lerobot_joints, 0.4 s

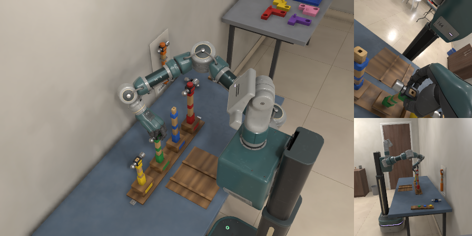R joints 107 18 -111 82 -41 98 57, 454 -11 243, 1 -1 -100, -100 -2 -1, 28, tips 16 23 124, 24 66 126, 7 66 125, -10 43 56, -22 42 51. Torso joints 615. Base. Camera -132 639 1304, 40 -54 -74, -83 -55 -4
{"j1.pos": 107.0, "j2.pos": 17.7, "j3.pos": -111.0, "j4.pos": 82.2, "j5.pos": -41.1, "j6.pos": 97.9, "j7.pos": 57.1, "grip.pos": 29, "thumb_x.pos": 15.8, "thumb_y.pos": 23.1, "thumb_z.pos": 124.4, "index_x.pos": 24.2, "index_y.pos": 65.8, "index_z.pos": 125.5, "middle_x.pos": 6.5, "middle_y.pos": 65.6, "middle_z.pos": 124.8, "ring_x.pos": -10.1, "ring_y.pos": 43.1, "ring_z.pos": 55.7, "little_x.pos": -22.1, "little_y.pos": 42.0, "little_z.pos": 50.6, "t1.pos": 614.9, "forward.pos": 0.0, "left.pos": 0.0, "turn_left.pos": 0.0}

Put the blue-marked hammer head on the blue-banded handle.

{"j1.pos": 107.3, "j2.pos": 17.7, "j3.pos": -110.9, "j4.pos": 82.3, "j5.pos": -40.9, "j6.pos": 98.1, "j7.pos": 57.2, "grip.pos": 40, "thumb_x.pos": 14.8, "thumb_y.pos": 19.4, "thumb_z.pos": 124.4, "index_x.pos": 24.1, "index_y.pos": 73.5, "index_z.pos": 125.5, "middle_x.pos": 6.7, "middle_y.pos": 73.3, "middle_z.pos": 124.8, "ring_x.pos": -9.9, "ring_y.pos": 39.5, "ring_z.pos": 63.5, "little_x.pos": -21.0, "little_y.pos": 38.9, "little_z.pos": 58.1, "t1.pos": 615.0, "forward.pos": -0.1, "left.pos": -0.1, "turn_left.pos": 0.0}
